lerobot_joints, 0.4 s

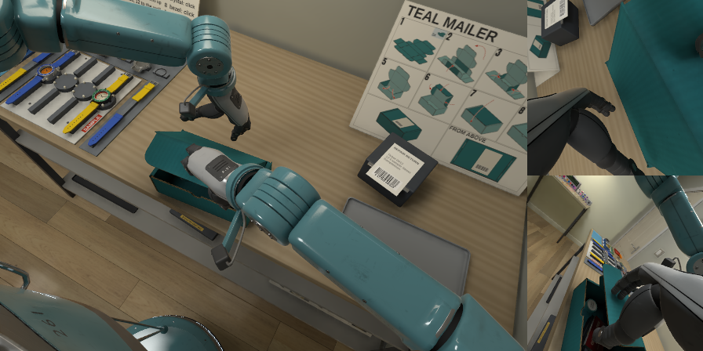R joints 74 53 -85 128 60 -36 12, 395 -57 166, 16 25 -96, 34 89 29, 62, tips 15 8 125, 21 85 125, 4 85 125. L joints 98 -2 -115 56 96 -66 -9, 545 31 113, -6 58 -81, -42 73 55, 96, tips 15 13 123, 21 -104 125, 4 -106 126. Torso joints 359. Base. Camera 184 -244 652, 48 20 -86, 43 -90 4
{"right_j1.pos": 74.0, "right_j2.pos": 53.3, "right_j3.pos": -84.8, "right_j4.pos": 128.5, "right_j5.pos": 59.8, "right_j6.pos": -35.8, "right_j7.pos": 11.8, "right_grip.pos": 64, "right_thumb_x.pos": 15.2, "right_thumb_y.pos": 8.3, "right_thumb_z.pos": 124.5, "right_index_x.pos": 21.0, "right_index_y.pos": 84.8, "right_index_z.pos": 125.3, "right_middle_x.pos": 4.1, "right_middle_y.pos": 85.4, "right_middle_z.pos": 125.2, "left_j1.pos": 98.1, "left_j2.pos": -2.2, "left_j3.pos": -114.7, "left_j4.pos": 56.4, "left_j5.pos": 95.7, "left_j6.pos": -66.3, "left_j7.pos": -8.7, "left_grip.pos": 100, "left_thumb_x.pos": 15.1, "left_thumb_y.pos": 12.5, "left_thumb_z.pos": 122.8, "left_index_x.pos": 20.8, "left_index_y.pos": -104.4, "left_index_z.pos": 124.7, "left_middle_x.pos": 4.3, "left_middle_y.pos": -106.2, "left_middle_z.pos": 125.5, "t1.pos": 359.1, "forward.pos": 0.0, "left.pos": 0.0, "turn_left.pos": 0.0}

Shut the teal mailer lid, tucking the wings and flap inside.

{"right_j1.pos": 73.8, "right_j2.pos": 53.2, "right_j3.pos": -84.9, "right_j4.pos": 128.2, "right_j5.pos": 59.8, "right_j6.pos": -35.6, "right_j7.pos": 11.6, "right_grip.pos": 64, "right_thumb_x.pos": 15.2, "right_thumb_y.pos": 8.7, "right_thumb_z.pos": 124.4, "right_index_x.pos": 20.9, "right_index_y.pos": 85.0, "right_index_z.pos": 125.3, "right_middle_x.pos": 3.6, "right_middle_y.pos": 85.1, "right_middle_z.pos": 124.7, "left_j1.pos": 94.6, "left_j2.pos": -1.9, "left_j3.pos": -112.6, "left_j4.pos": 56.0, "left_j5.pos": 91.0, "left_j6.pos": -65.9, "left_j7.pos": -7.8, "left_grip.pos": 100, "left_thumb_x.pos": 15.4, "left_thumb_y.pos": 11.9, "left_thumb_z.pos": 122.7, "left_index_x.pos": 20.7, "left_index_y.pos": -105.4, "left_index_z.pos": 124.5, "left_middle_x.pos": 4.4, "left_middle_y.pos": -106.4, "left_middle_z.pos": 125.5, "t1.pos": 360.3, "forward.pos": 0.1, "left.pos": -0.1, "turn_left.pos": 0.0}
